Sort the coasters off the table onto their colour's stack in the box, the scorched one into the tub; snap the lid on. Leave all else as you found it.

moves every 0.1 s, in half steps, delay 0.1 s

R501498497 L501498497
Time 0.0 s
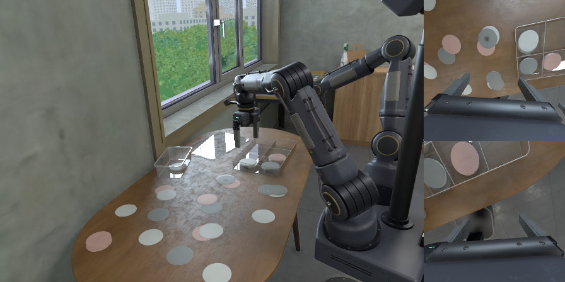C521 R608630570500600500569500573110e663532529 L527612532500600500569500573110e550539458

R501494497 L501494497
R501486497e498488501 L501486497e499488503
R499474498e497472503 L501474497e499474503
R499462498e497462503 L499462498e499462503
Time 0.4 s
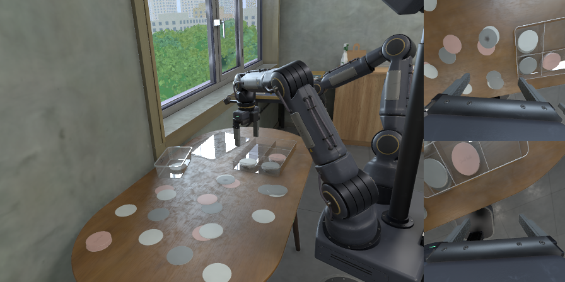C521 R608627570500600500569500573110e663531529 L527610531500600500569500573110e550539458

R502452499e500458500 L499452498e501460502
R502446499e503458497 L502446499e500458500
R501452497e502458499 L501452497e500460500
R499456498e498458501 L501458497e498460501
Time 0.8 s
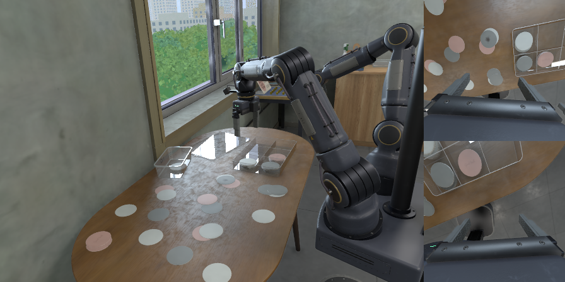C521 R608617570500600500569500573110e664523529 L527599532500600500569500573110e550530458

R499458498e498458501 L501460497e499460503
R501458497e498460501 L501458497e501460502
R501460497e498460501 L501458497e501460502
R501460497e499460503 L501458497e498460501
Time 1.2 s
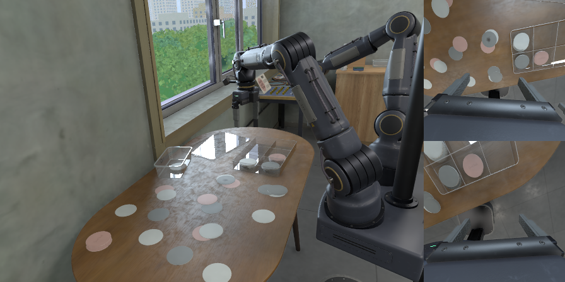C521 R608608570500600500569500573110e664513529 L527590532500600500569500573110e550520458

R501460497e499460503 L499460498e498462501
R502458499e498460501 L499458498e499460503
R499458498e498460501 L501460497e501460502
R499458498e498460501 L501460497e501460502
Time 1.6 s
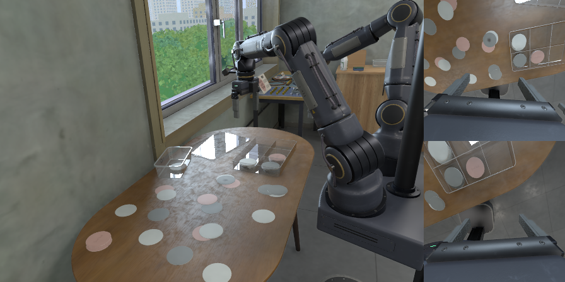C521 R608599570500600500569500573110e664504529 L527581532500600500569500573110e550511458

R501458497e499460503 L501460497e498460501
R501464497e497460503 L501464497e498462501
R501474497e493462505 L501474497e497464503
R499486498e493476505 L501484497e499478503
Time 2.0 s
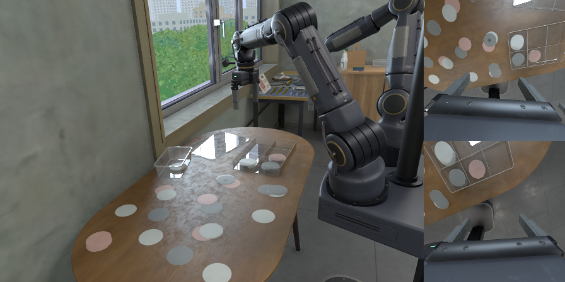C521 R608591570500600500569500573110e664495529 L527573532500600500569500573110e550503458

hold
R501498497
hold
hold
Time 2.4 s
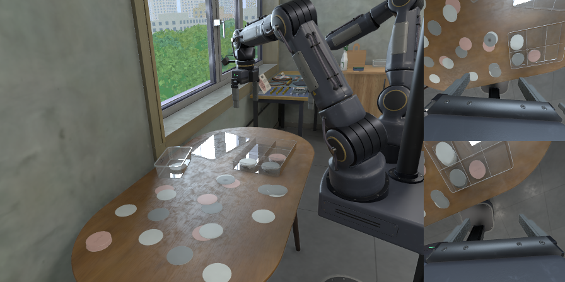C521 R608590570500600500569500573110e663493529 L527572531500600500569500573110e550500458

R498496496
R491488493 L496492484500498500500
R478476488501496502500 L489486468501494502500
R461460479504490505500 L482478447503486503500
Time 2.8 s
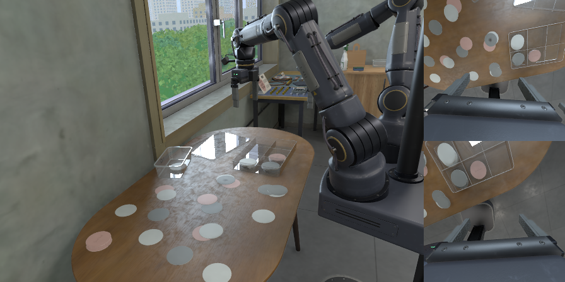C521 R606589569500600500568500573110e663493529 L526571530500600500568500573110e550499457

R448446474506484508500 L478472431503478503500
R439438469506480510500 L473468420503472503500
R433436469507476512500 L469466415502470506500
R430434468510476513500 L472466416502472506500
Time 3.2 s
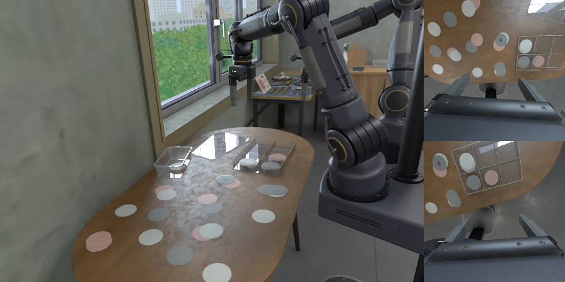C521 R594577564493600504558501581110e664492527 L521565515497600502554500584110e552494444

R432434468510476513500 L475470424502474504500
R436438470507478512500 L481476443502482504500
R444444474504482509500 L488484462501492502500
R457458479503488507500 L495492483
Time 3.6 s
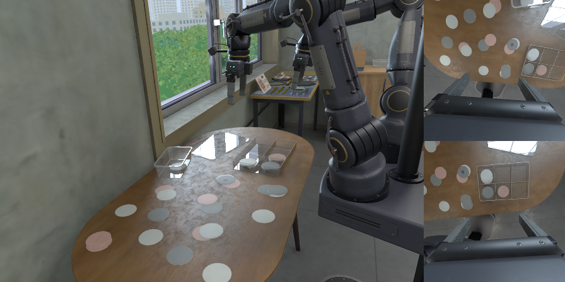C521 R579563558483598508543500590110e662492527 L515560500493600503540500592110e555491430

R472472486 L500496494
R488484492501498502500
R498494496
hold
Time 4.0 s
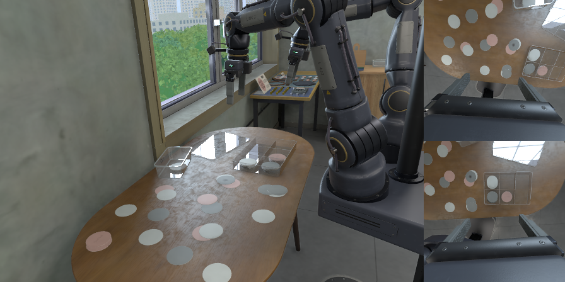C521 R574558555481598508539500592110e660492528 L515559499494600503539500592110e555491428

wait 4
R503498497 L504498498
hold
hold
R502498499
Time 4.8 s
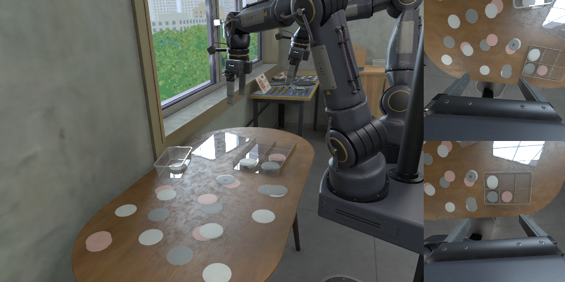C521 R574558555480598508539500592110e660492527 L515559499494600503539500592110e555491428

hold
R500506494 L496500491
R494516481 L488506477501502502500
R485532465500498500500 L479514461503508503500
R477550451501494497500 L469518446506514504500
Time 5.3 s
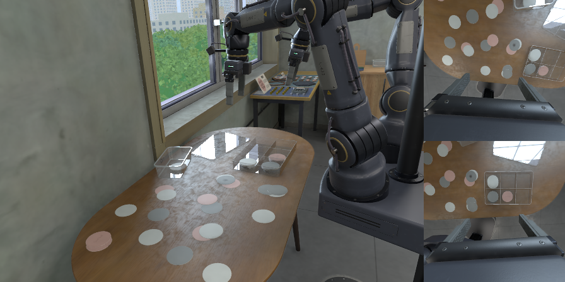C521 R573559553481598508539500592110e660492527 L514560497493600503540500592110e555491427

R471562441500490496500 L460522436509522507500
R469566435500486496500 L460522434511528511500
R469570431500482496500 L461522432512530512500
R470570432500480496500 L462522434514530512500
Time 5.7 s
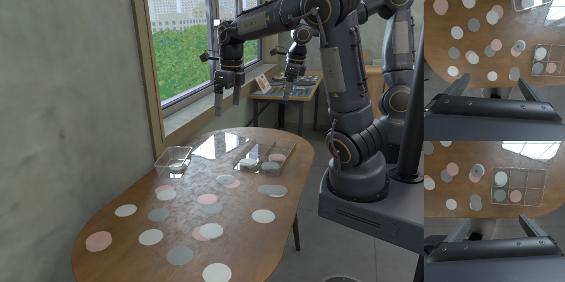C521 R567573541483598507533499595110e652492530 L505565484489599511554497584110e558491416

R469572431498480494500 L460522436514530512500
R467572431498480494500 L460522436512530512500
R470570432500482496500 L460522436512530512500
R470570432500482496500 L460522434512532512500
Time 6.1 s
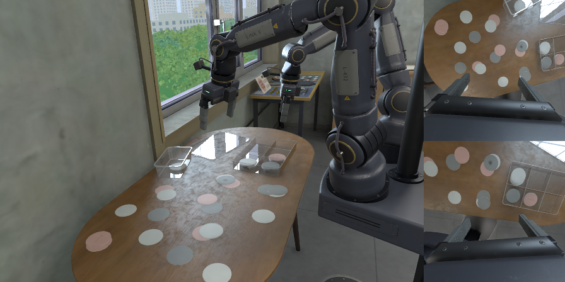C521 R560588527487599504518498598110e637494532 L496570470485596524572494569110e562492407

R470570432500480496500 L462522434512532512500
R470570434498480496500 L463522437511530511500
R470570434498482494500 L463522437513530510500
R470570432500482494500 L462522436514532512500
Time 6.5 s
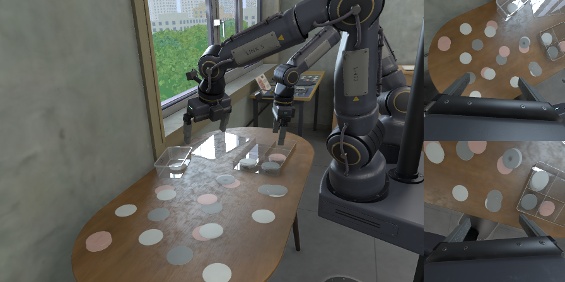C521 R553604512490599503503498600110e619499530 L487575456484592536586495550110e563492406

R468570433500480496500 L464520435512530512500
R470570434498482496500 L465520437509526511500
R470570434498482496500 L471518445506520508500
R470570434500480496500 L476514458504510505500
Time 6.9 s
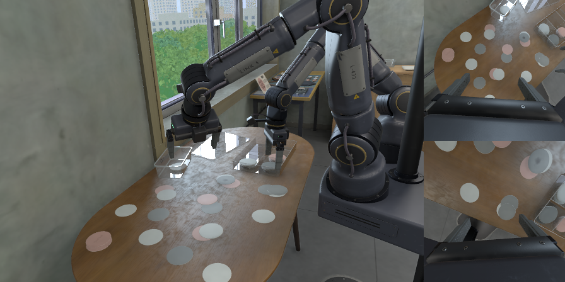C521 R545620497494600501489498599110e600509523 L478580442486587548595498530110e556493411

R470570434500480496500 L487508473501504502500
R470570434500484496500 L497502488
R472570438498488496500
R474570444499490498500
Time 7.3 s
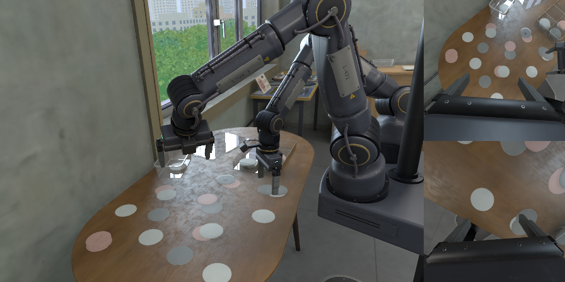C521 R538636482499600501475499597110e585522514 L474583435487586550597500525110e551494413

R480562458
R489546474
R495528489e486528497
Re493514505
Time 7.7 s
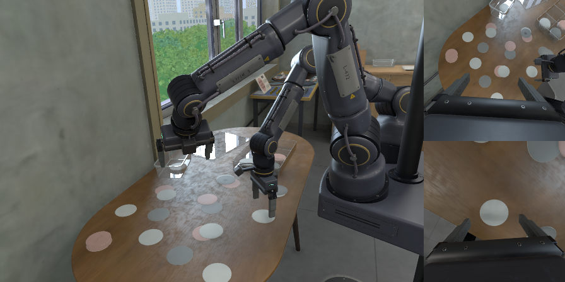C521 R533650473500600501471499596110e576535506 L474583435487586550597500526110e551494413

R503500501
hold
hold
hold
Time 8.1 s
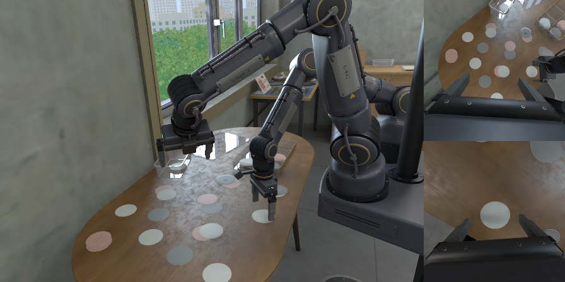C521 R533652473500600500471500596110e575536506 L474583435487586550597500526110e551494413

hold
R503498501
L503498503
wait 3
R503514503
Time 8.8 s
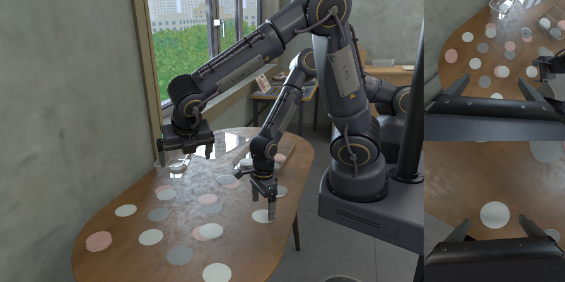C521 R533652473500600500471500596110e576536506 L474583436487586550597500526110e551494413

R504528505
R503528503
R503524501
R503516501
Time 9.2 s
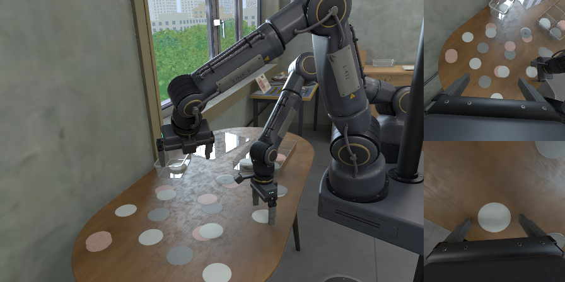C521 R533657473500600500471500596110e574539506 L474583436487586550597500526110e551494413

R503510501
R502506499
R502506499500500500500
hold
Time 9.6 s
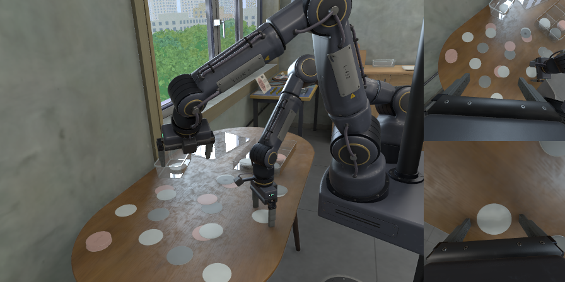C521 R533659473500600500471500596110e573541506 L475583436487586550597500526110e551494413

R503506501
hold
hold
R503506501500500500469
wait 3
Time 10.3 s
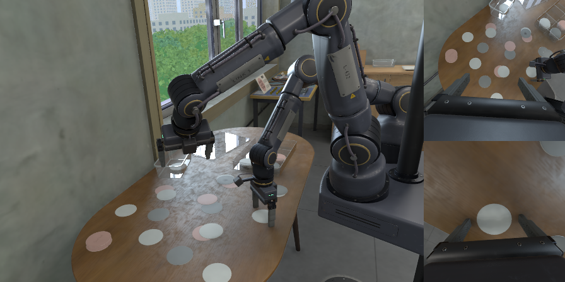C521 R533659473500600500471500596101e573541506 L475583435487586550597500526110e551494413

hold
hold
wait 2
R503496503
R505484511
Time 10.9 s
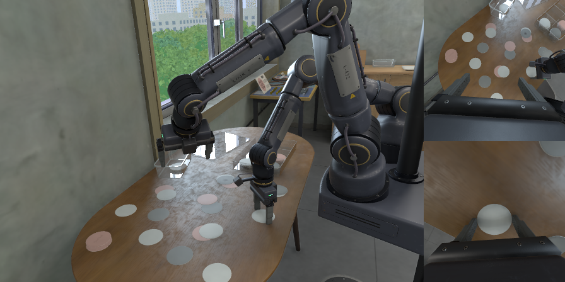C521 R533659473500600500471500596080e573541506 L474583435487586550597500526110e551494413

R502468532
R502458556
R501460580
R501468595
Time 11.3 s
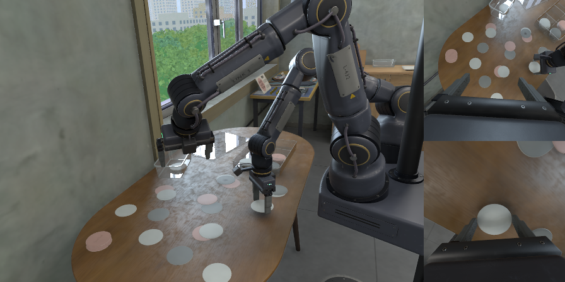C521 R533652482500600500471500596080e576536512 L474583436487586550597500526110e551494413

R500472604 L504498498
R499474602
R499476602
R499476602
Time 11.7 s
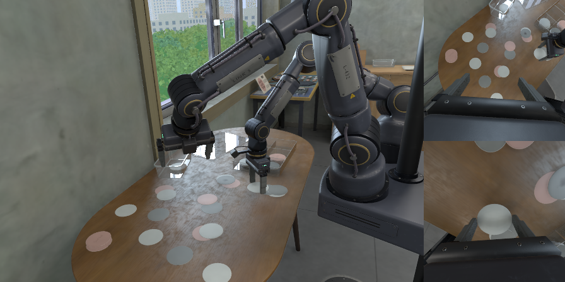C521 R533646505500600500471500596080e582532527 L475583435487586550597500526110e551494413

R501476601
R500476604
R501480606
R501484606
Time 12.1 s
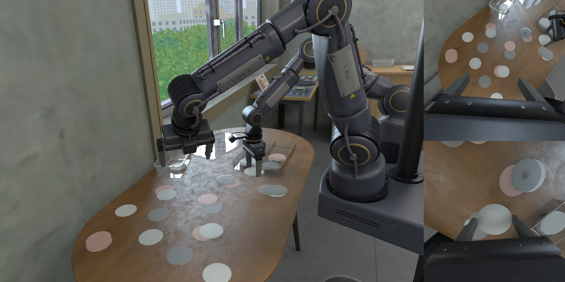C521 R532641528500600499471501596080e589531540 L475583435487586550597500526110e551494413

R500488604
R499492607
R501498606
R499502602
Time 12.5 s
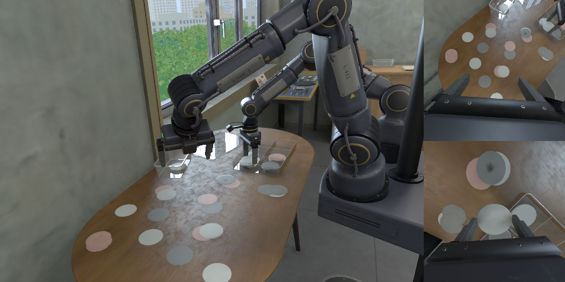C521 R532639552500600499471501596080e595534550 L475583435487586550597500526110e551494413

R500512593
R502526577
R501542545
R501550517
